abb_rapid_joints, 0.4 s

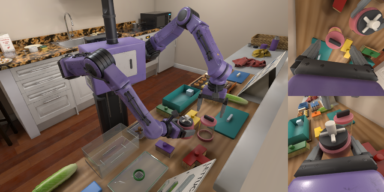R joints 113 -11 20 84 105 -57 46, 512 131 94, 5 92 -38, 100 -5 0, 83. L joints 138 18 18 89 -12 -66 153, 557 237 171, -1 -1 -100, -91 -42 1, 94. Torso joints 722. Base. Camera 919 -370 652, -72 47 -52, 56 83 -3
T_ROB_R: MoveAbsJ [113.1,-10.6,19.7,84.3,105.3,-56.7,45.7], vmax, fine, tool0;
T_ROB_R: g_MoveTo 82.7;
T_ROB_L: MoveAbsJ [137.8,17.7,17.9,88.8,-11.5,-66.1,152.6], vmax, fine, tool0;
T_ROB_L: g_MoveTo 94.0;
Set_torso [722.2];
Set_base [0.0,0.0,0.0];

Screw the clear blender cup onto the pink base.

T_ROB_R: MoveAbsJ [113.2,-10.5,19.8,84.4,105.4,-56.8,45.6], vmax, fine, tool0;
T_ROB_R: g_MoveTo 64.0;
T_ROB_L: MoveAbsJ [137.6,17.3,17.2,88.3,-11.1,-65.9,153.8], vmax, fine, tool0;
